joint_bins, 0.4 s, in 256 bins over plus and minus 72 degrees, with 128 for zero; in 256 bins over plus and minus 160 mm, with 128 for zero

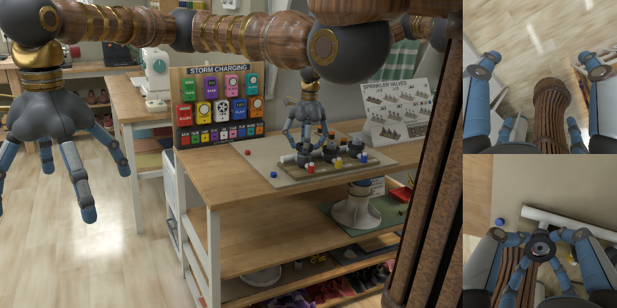R joints 60 90 -114 126 75 -71 -154, 518 -267 120, 0 0 -100, -75 -66 0, 60, tips 0 -39 179, 40 0 178, 0 41 179, -39 0 179. L joints -5 89 83 123 -92 -96 61, 376 624 326, -1 0 -100, 100 -1 -1, 195, tips 0 110 179, 110 0 179, 0 -110 179, -110 0 179. Torso joints 372. Camera -231 768 639, 68 -60 -41, -66 -75 0

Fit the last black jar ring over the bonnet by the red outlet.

127 125 125 126 124 129 128 59 128 128 128 128 128 128 128 128 128 128 128 128 128 128 128 128 128 128 128 255 128 128 128 128 128 128 128 128 128 128 128 128 128
